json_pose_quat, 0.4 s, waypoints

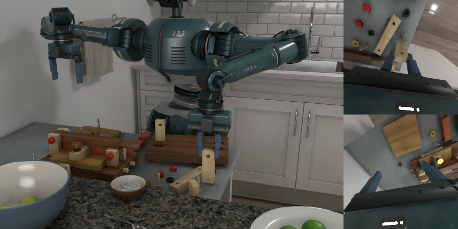R 419 -221 251, -1 0 -100, 0 100 0, 110. L 469 358 111, 1 0 -100, -26 97 0, 33. Base. Camera 1353 774 543, -81 -49 -31, -52 86 -1
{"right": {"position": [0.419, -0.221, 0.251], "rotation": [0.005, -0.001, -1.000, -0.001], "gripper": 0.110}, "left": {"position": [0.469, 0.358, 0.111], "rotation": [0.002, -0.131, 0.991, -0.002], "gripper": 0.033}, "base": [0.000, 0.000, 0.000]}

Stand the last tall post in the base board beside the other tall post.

{"right": {"rotation": [0.000, 0.000, -1.000, -0.001]}, "left": {"position": [0.468, 0.354, 0.206], "rotation": [-0.001, -0.130, 0.991, 0.004], "gripper": 0.000}}
